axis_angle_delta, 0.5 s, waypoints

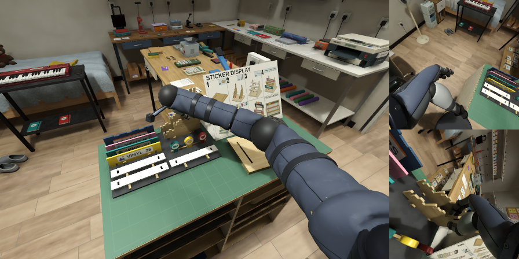R 714 -197 123, 5 -53 -84, 100 9 0, 15, tips 15 31 125, 24 62 125, 6 62 125, -10 40 66, -21 39 59. L 376 333 361, 24 -58 -77, -59 -72 36, 96, tips 15 12 123, 21 -106 124, 4 -106 125, -13 -107 122, -28 -104 102. Base. Head -20 41. Camera 129 -28 573, 71 -25 -66, -34 -94 0

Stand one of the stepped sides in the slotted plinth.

right position: 0.0 -0.1 0.0; rotation: -0.75 -0.66 0.01 0.1; gripper: 0.4; thumb: 0.0 0.6 -0.1; index: 0.0 -0.6 0.0; middle: 0.0 -0.6 0.0; ring: 0.0 0.0 0.0; little: 0.0 0.0 0.0
left position: 0.0 0.0 0.0
base: 0.0 0.0 0.0
